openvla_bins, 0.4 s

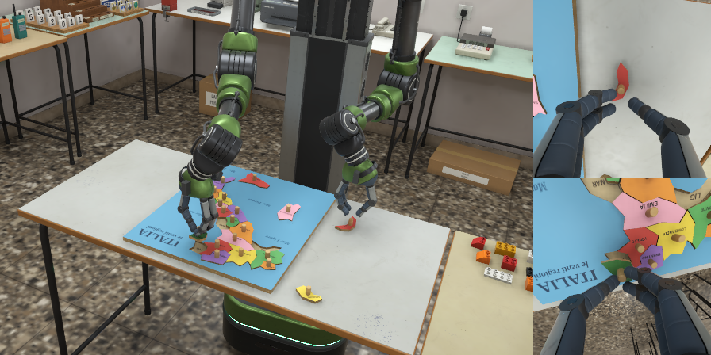R -167 120 1300, -3 92 38, 84 23 -49, 4, tips 0 -12 145, 12 11 147, -12 7 146. L 232 86 1440, -6 87 49, 91 25 -32, 16, tips 0 17 146, 12 -16 146, -12 -15 146. Base. Camera 828, 6 -87 -49

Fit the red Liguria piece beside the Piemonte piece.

127 146 137 131 134 134 0 128 128 128 128 128 128 128 128 128 126 139 135 128 128 128 32 128 128 128 128 128 128 128 128 128 128 128 128
